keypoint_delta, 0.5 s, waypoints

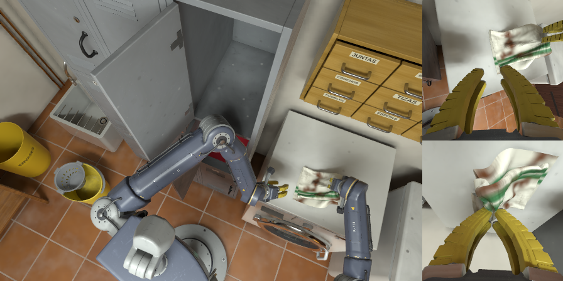R 553 1243 307, 15 94 31, -93 3 36, 2. L 309 1268 305, 68 69 27, 72 -54 -43, 32. Camera 2229, -1 92 39, 100 1 0

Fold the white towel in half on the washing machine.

R471393509496499503504500497 L500500500497502502503498498
